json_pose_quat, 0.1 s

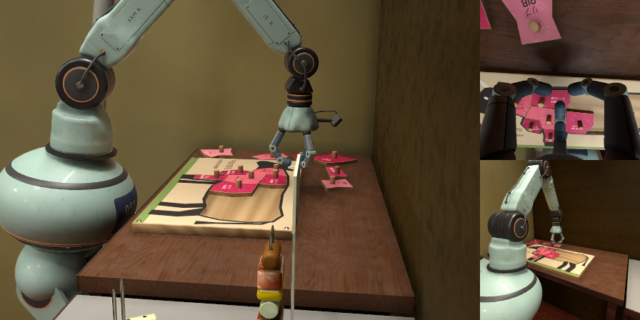R 463 88 64, -1 0 -100, -44 -90 1, 27, tips 0 -22 132, 19 11 133, -19 11 133. Base. Camera 524 -1312 424, -14 96 -24, 99 14 0
{"arm": {"position": [0.463, 0.088, 0.064], "rotation": [0.002, 0.974, -0.227, -0.007], "gripper": 0.027, "thumb": [0.000, -0.022, 0.132], "index": [0.019, 0.011, 0.133], "middle": [-0.019, 0.011, 0.133]}, "base": [0.000, 0.000, 0.000]}

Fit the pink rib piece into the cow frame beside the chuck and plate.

{"arm": {"position": [0.512, 0.114, 0.056], "rotation": [0.000, 0.978, -0.209, -0.003], "thumb": [0.000, -0.022, 0.133], "index": [0.020, 0.011, 0.132], "middle": [-0.018, 0.010, 0.132]}}
